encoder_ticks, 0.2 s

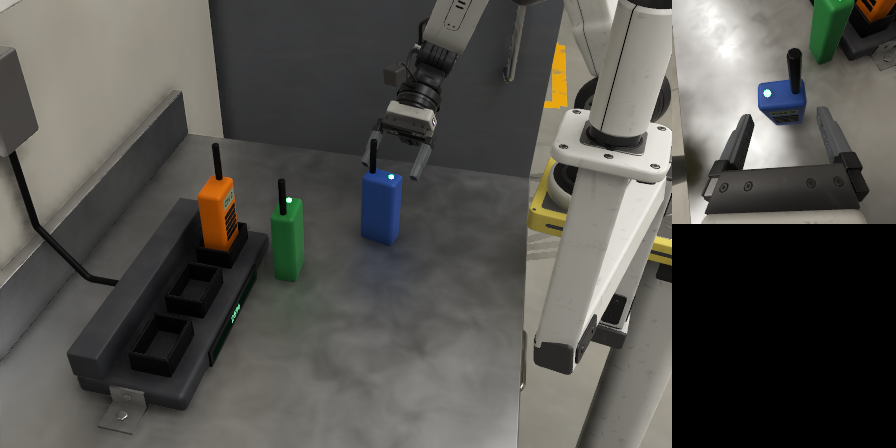R joints 21 24 136 -119 -62 -158, 398 43 114, 5 81 -59, 100 -7 0, 68. Camera 111 872 674, 33 -72 -61, -91 -42 0
2292,2319,3597,691,1343,250,68

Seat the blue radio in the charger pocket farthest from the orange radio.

2241,2353,3611,768,1378,204,68
